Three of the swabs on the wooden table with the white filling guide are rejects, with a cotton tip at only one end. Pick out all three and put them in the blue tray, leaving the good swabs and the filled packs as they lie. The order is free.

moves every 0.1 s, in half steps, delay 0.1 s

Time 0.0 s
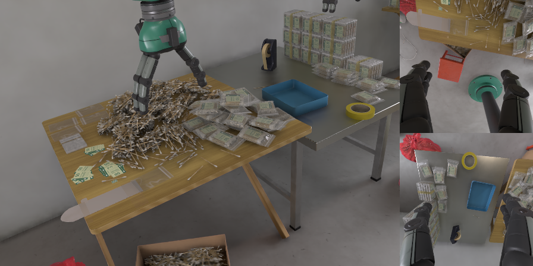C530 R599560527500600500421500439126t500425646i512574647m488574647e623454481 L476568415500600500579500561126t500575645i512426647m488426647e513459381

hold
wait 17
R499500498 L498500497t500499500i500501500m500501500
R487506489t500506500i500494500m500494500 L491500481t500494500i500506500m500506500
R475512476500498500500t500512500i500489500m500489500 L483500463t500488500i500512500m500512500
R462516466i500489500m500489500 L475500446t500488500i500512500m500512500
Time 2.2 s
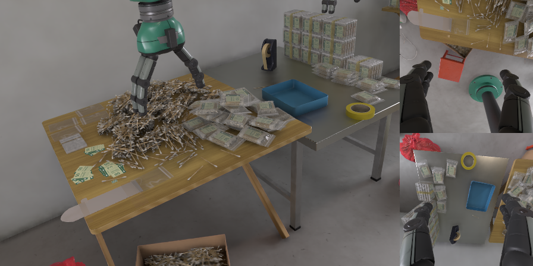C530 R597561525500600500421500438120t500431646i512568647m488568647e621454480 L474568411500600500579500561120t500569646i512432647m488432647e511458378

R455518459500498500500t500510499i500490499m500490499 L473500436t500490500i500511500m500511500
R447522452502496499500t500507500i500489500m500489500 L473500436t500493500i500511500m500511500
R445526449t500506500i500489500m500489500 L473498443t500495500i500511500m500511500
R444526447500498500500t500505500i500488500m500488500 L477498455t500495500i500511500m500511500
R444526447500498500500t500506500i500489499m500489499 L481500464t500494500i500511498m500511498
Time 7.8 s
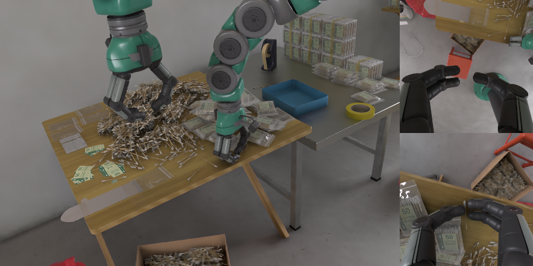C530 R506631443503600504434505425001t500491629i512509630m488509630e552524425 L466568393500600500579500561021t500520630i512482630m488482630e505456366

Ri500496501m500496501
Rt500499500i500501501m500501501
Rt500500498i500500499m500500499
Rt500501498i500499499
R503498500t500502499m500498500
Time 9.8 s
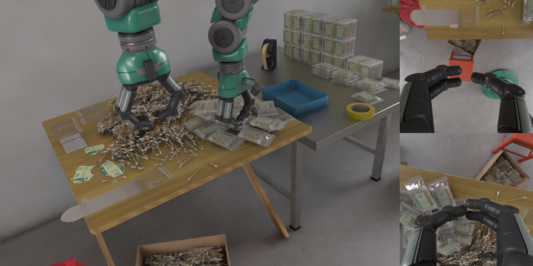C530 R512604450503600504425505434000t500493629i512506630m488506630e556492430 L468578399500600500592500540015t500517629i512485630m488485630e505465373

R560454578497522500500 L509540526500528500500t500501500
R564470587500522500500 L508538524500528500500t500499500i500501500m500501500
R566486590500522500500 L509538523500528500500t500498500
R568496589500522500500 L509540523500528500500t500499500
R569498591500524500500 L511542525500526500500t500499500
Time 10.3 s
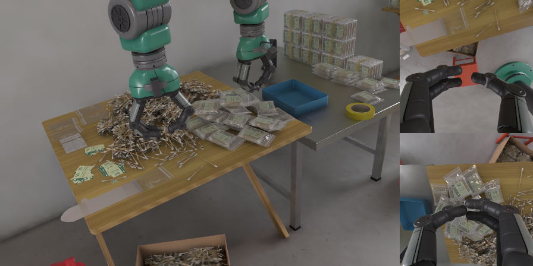C530 R528595472502600503413503451000t500493629i512507630m488506630e568484446 L471588406500600500599500515013t500516629i512486630m488486630e505475379

R568498589500524500500m500499500 L509540526501526502500
R567500592500522500500 L507536527501528502500i500501500m500501500
R566504590500522500500 L507538527501528502500
R568508589500522500500 L509540526502528499500t500499499
R567520585498524501500 L509540523502528499500t500499500
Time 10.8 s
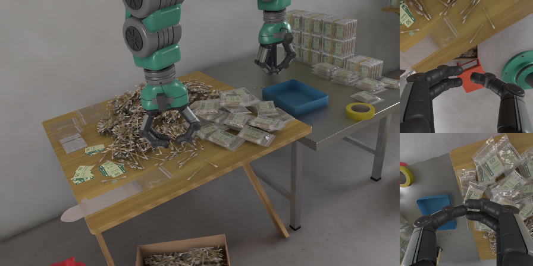C530 R546595496502600502405502470000t500493629i512507630m488506630e581485463 L473599413500600500600500490012t500515629i512487630m488487630e506485384

R563534583500522503500e541544549 L508538524500528500500
R559552581501522502500e535562544 L509538526501528502500
R553562573503522500500 L509540526501528502500
R547576565501522502500 L508540524500526500500
R539582556501522502500 L507540522500526500500
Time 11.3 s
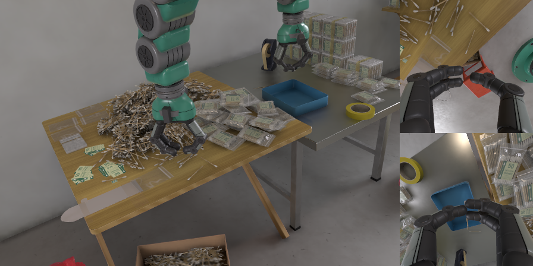C530 R562609518501600500400501493000t500493629i512506630m488506630e590502476 L475611420500600500593500463011t500514629i512487630m488487630e507496388

R536582546500520500500 L508540521500528500500
R528572539501518502500 L509540523500528500500
R522558531501514502500 L507534520503524500500
R518542524501510502500 L503526515503518500500
R509524513501506502500 L501516509500510500500
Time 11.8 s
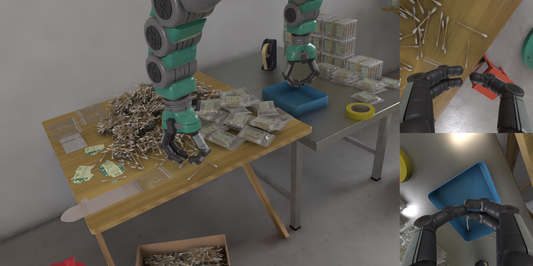C530 R570626528501600499400501507000t500493629i512506630m488506630e596524481 L477619425500600500583500444011t500514629i512487630m488487630e507507390

hold
hold
hold
R500524500503500500500e506510508 L503520500
R501548502e513528511 L506538501503500500500
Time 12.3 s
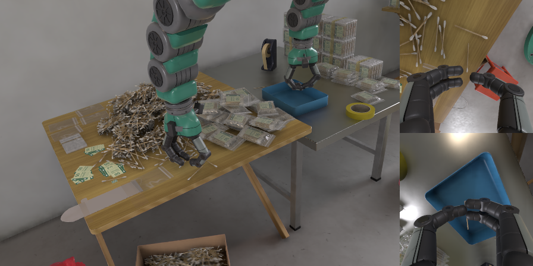C530 R570628529500600500400500509000t500493629i512506630m488506630e597526482 L477621426500600500582500442011t500514629i512487630m488487630e507509391

R502558499 L504544499
R502554499501500502500 L502538499
R500542500e512540503 L502530499500502500500
R498528501e514526505 L502522499
R500516500
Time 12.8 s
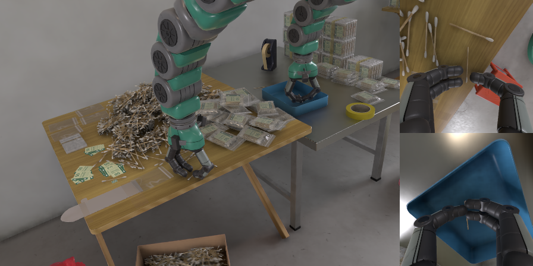C530 R571641529500600501400500509000t500493629i512506630m488506630e600538483 L478631426500600501581500441010t500514629i512487630m488487630e507517390

L500506497
Lt500501501i500499501m500499501
R500498500
Rt500501500 Lt500499501i500502501m500502501
Rt500501500m500500499 Lt500496501i500504501m500504501
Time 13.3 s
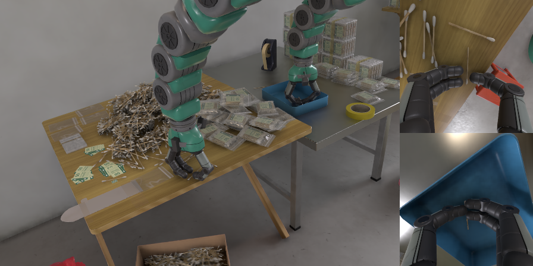C530 R570642529499600502400499509000t500493629i512506630m488506630e600538483 L478631426500600501581501441010t500514629i512487630m488487630e507517390

R500502500t500499500i500501500m500501500
Rt500498500i500502500m500502500 Lt500496500i500505500m500505500
Rt500497500i500503500m500502500 Lt500496500i500505500m500505500
Rt500494500i500506500m500506500 Li500505500
Lt500497501m500503501
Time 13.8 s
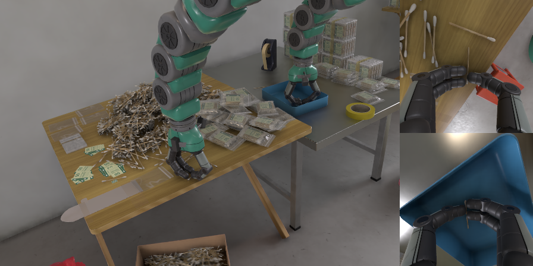C530 R570642529499600501400499509001t500491629i512509630m488508630e600539483 L478631426500600501581501441000t500509629i512493630m488493630e507517390

Rt500496500 L503506498t500502501i500499501m500499501
Lt500500499i500501499m500501499
Rm500501500 Lt500499499
R500498500t500498500i500502500m500502500 Lt500498499i500502499m500502499
R500486500t500497500i500503500m500503500 L503498498
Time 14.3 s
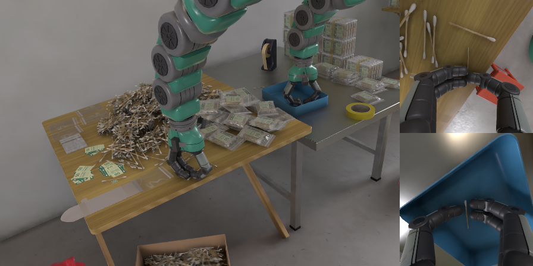C530 R570642529499600502400499509011t500486629i512513630m488513630e600538483 L478631426500600501581501441000t500508628i512494630m488494630e507517390

R500470500t500498500 L503490498
R500450500 L502478499
R498438501 L502472499
R500458500 L500480500
hold
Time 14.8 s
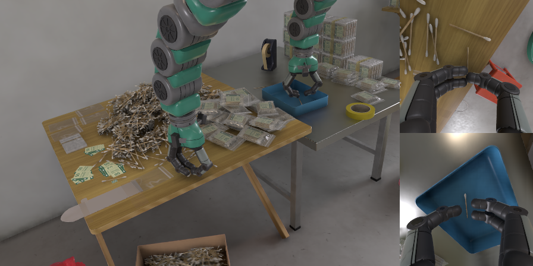C530 R570632529499600502400499509015t500484629i512516630m488516630e599524484 L478627426500600501581500441000t500508629i512494630m488494630e507513390

hold
R500500500
hold
hold
R498478497498496501500 L503474500t500499500
R494456492496492505500 L505454504502496499500m500501500
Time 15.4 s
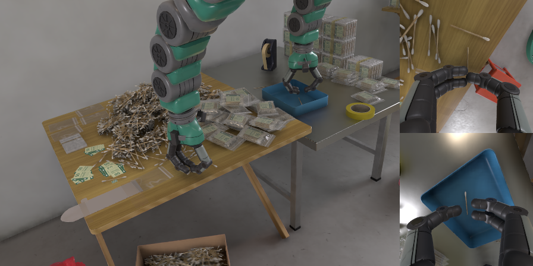C530 R570631529499600501400499508015t500484629i512516630m488516630e599523485 L478626426500600501581500441000t500508629i512494630m488494630e508511390

R487436482491488511500 L508454507508486494500i500501500
R478430474487482517500 L515474507515478487500
R473422473485478521500 L519484509519474481500t500500499
R471426467484476522500 L518484511519472479500t500500499
R467426465485476523500 L519484513517472480500
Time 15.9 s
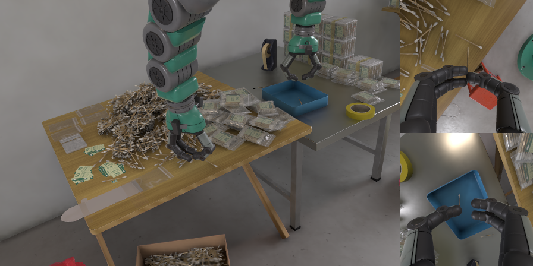C530 R565613523487599492401486494015t500484629i512516630m488516630e604503488 L482617428509599512589498455000t500508629i512495630m488494630e505502386

R463434456486476525500 L518488511517472480500t500499500
R459444451488476524500 L521492512515472477500
R453452445489476525500 L523492511516472474500
R448468436489478525500 L523490511514474475500
R444476434487478527500 L520490510514474475500
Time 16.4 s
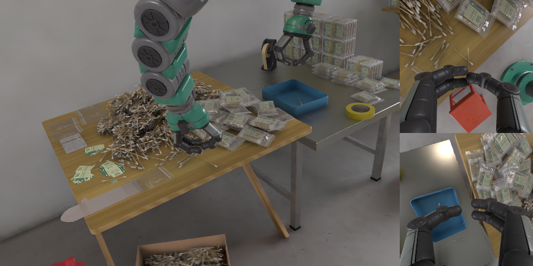C530 R554598510470593478410464476015t500484629i512516630m488516630e606492487 L488614432523593530596483478000t500508629i512495630m488495630e500502380

R443484435490478527500 L519490513514476475500
R443492435491478529500 L521492515513476473500
R444498434492480530500 L519492513512476472500
R444502434492480530500 L522494513512478469500
R444502434494482529500 L524494512512478469500
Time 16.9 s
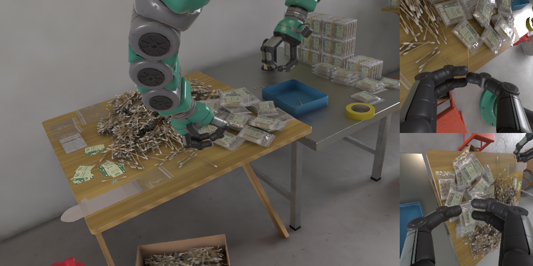C530 R539595492454581463427442464015t500484629i512516630m488516630e604496484 L493611436535581547592462497000t500508629i512495630m488495630e496506374

R443502433495482531500 L522492513510478470500
R445504431495482531500 L522490513509480469500
R443504433495484531500 L521492512508482467500
R443502433496486532500 L521492512508482467500
R443502433496486532500e479542481 L522494513508482467500
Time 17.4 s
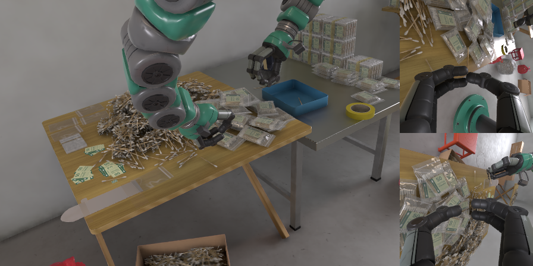C530 R522595471439563451455422456015t500484629i512516630m488516630e600505480 L500608440547563562575435510000t500508629i512495631m488495630e494513370

R444504434499486533500 L522494513507484465500
R443508435499486533500 L522494513506484464500
R445520441499488533500 L522492513506486464500
R448532449500490530500 L519492513507488465500
R453532460499494518500 L511498509505492479500
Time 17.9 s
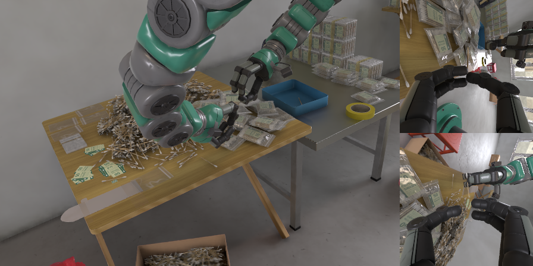C530 R509598456431545444482414453015t500484629i512516630m488516630e595522475 L506606443554546571552416515000t500508629i512495630m488495630e493523367

R458528466499498508500 L507500502
R468520474
R479516481 L500500500502500499500
R487508489
hold
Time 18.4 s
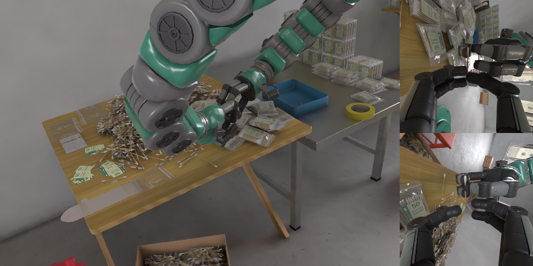C530 R500603449430541442488412453015t500484629i512516630m488516630e591531471 L507606444555541573546412514000t500508629i512495631m488495630e493525367

hold
hold
R500498503500504500500t500506500i500495500m500495500
R500498503498506501500
R500498503m500495500
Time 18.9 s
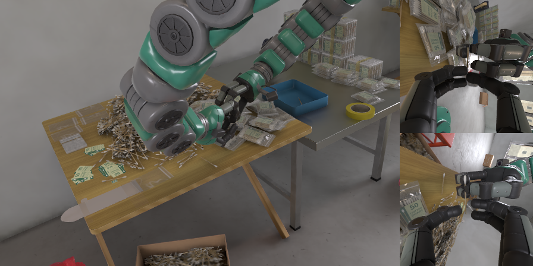C530 R500603449428540444487412454008t500487629i512513630m488513631e591530471 L507606444555541573546412514000t500508629i512495631m488495630e493525367

R501500502500502500500t500504500i500495500m500495500 Li500501499m500499500
Ri500495500m500495500
R500500500t500503500i500495500m500495500
Rt500504500i500495500m500495500 Li500501499m500501499
Rt500500499i500499500m500499500
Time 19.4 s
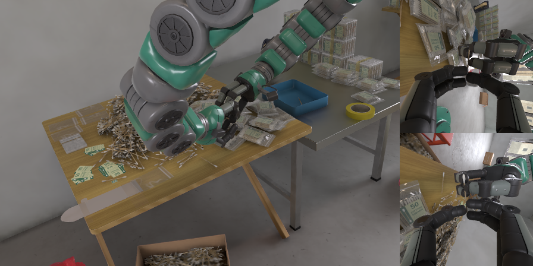C530 R500603449427540444486412454000t500493630i512506631m488506631e592530471 L507606444555541573546412514000t500508629i512495630m488494630e493525367

Rt500501499i500499499m500499499
hold
Rt500502499i500498499m500498499
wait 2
Li500501500m500501500
Ri500499500 Li500501500m500501500
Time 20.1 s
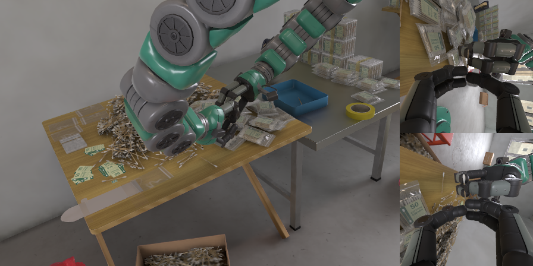C530 R500603449428540444486412454000t500493629i512506630m488506630e592530471 L507606444555541573546412514000t500508629i512495630m488494630e493525367

Lt500501500i500499500m500499500
Rt500501500 Lt500502500i500498500m500498500
Lt500503500i500497500m500497500
Rm500499500 Lt500504500i500496500m500496500
Lt500504500i500494500m500494500
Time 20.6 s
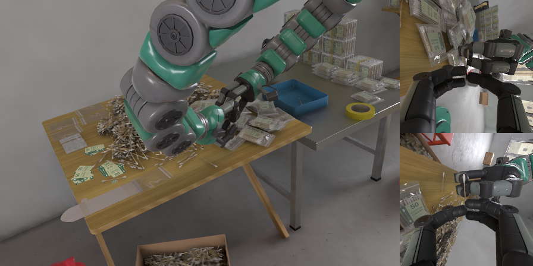C530 R500603449428540444486412454000t500493629i512506631m488505631e592530471 L507606444555541573546412514002t500511629i512492630m488491630e493525367

Lt500504500
Li500496500
Rt500501499m500499499
R510494507499500498500 L493496490t500504500i500495500m500495500
R527484520 L479484471t500505500i500494500m500495500
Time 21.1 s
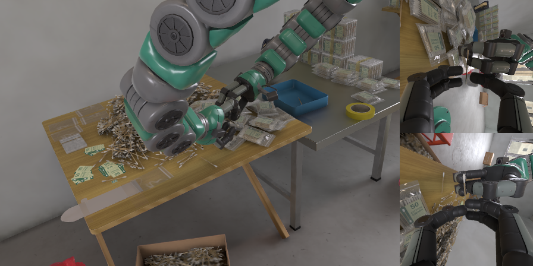C530 R500603450428541444486412454000t500493629i512506631m488505631e592529472 L506605443555541573546412514012t500515629i512486630m488486630e493525366

R542474536500504490500 L464476447
R551464547498510477500 L452474428
R554462557496514468500 L446478413
R554478564495516466500 L449486406t500501501
R553488573497518465500 L450492401
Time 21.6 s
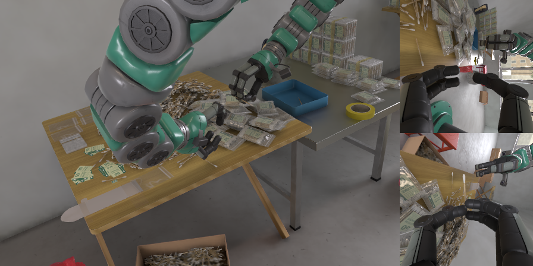C530 R513595463431553450465416459000t500493629i512506631m488505631e597510477 L495600424555541573546412514021t500519629i512481630m488482631e485519351

R553496573498520467500 L448498399
R553496575498522467500 L451500399
R553496573498522467500 L454500400e469504421
R555498571499522468500 L456500406
R554500570502522469500 L463500416
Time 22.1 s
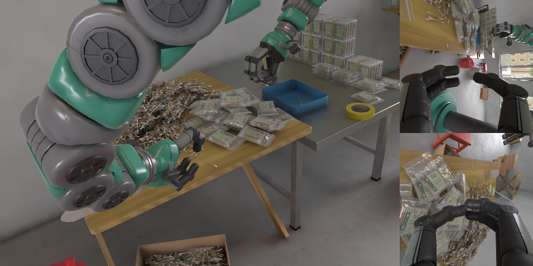C530 R529595485442572463433431472000t500493629i512506631m488505631e602499482 L481599396555541573546412514021t500520630i512481630m488482631e477520331

R554498570502524469500 L468500429
R553496573502526472500 L473502443
R552498574502526472500 L483502463
R550502572504526472500
R550508572506528474500
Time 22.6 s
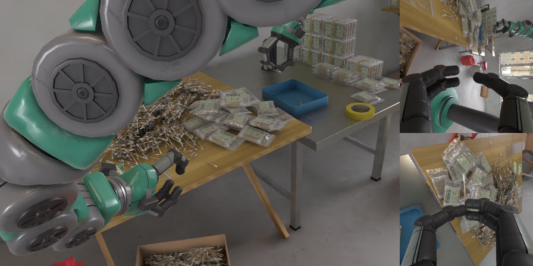C530 R542595502454585475415450487000t500493629i512506631m488505631e605493485 L476600385555541573546412514021t500520630i512481630m488482631e475522321

R552514571506528474500 L500500500
R550526568506528474500
R547536565507530475500 L500500500
R544546560508530477500
R541558552509530479500
